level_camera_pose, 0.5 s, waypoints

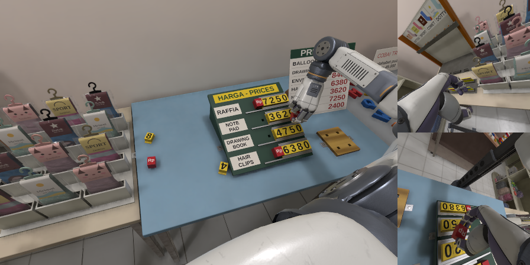R 361 500 517, -7 96 27, -32 23 -92, 28, tips 15 26 124, 23 69 125, 6 69 124, -10 43 56, -22 42 50. L -549 431 85, -1 100 0, 71 0 -70, 37, tips 15 -20 124, 24 -73 125, 6 -73 125, -10 -41 66, -21 -39 59. Base. Head -31 49. Camera 637, 0 76 65, 100 0 0
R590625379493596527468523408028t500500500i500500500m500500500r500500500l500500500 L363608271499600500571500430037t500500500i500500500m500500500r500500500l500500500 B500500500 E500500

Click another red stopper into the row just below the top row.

R565626380491594533524534409014t504532487i498482495m499485494 Lr500500499l500500499 B500499500
